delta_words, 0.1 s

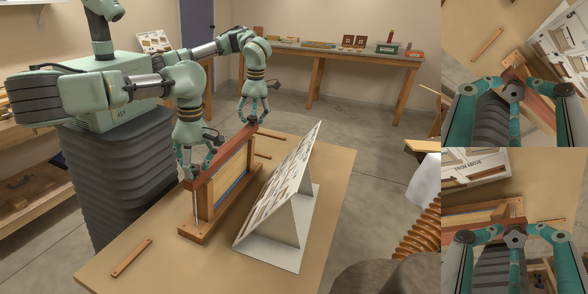R -73 414 603, 0 100 0, -93 0 -37, 46, tips 0 -31 146, 27 16 146, -27 16 146. L 121 414 934, 0 100 0, 75 0 -66, 47, tips 0 31 146, 27 -16 147, -28 -15 146. Base. Camera 651, 0 50 87, 100 0 0

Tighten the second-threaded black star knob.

R right 0 ccw 34 close 1t500500500i500500500m500500500 L right 0 ccw 36 open 1t500500500i500500500m501500500 B500500500
